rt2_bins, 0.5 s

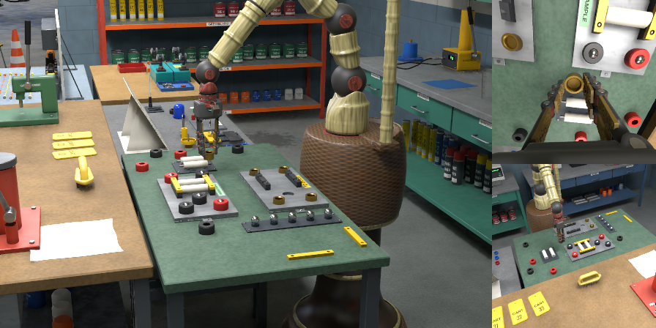R 557 -36 99, 0 -1 -100, 99 11 0, 36. Base. Camera 1176 2330 832, -29 -91 -31, -95 31 0

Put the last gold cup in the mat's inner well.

0 76 208 128 129 127 116 202 128 128 128
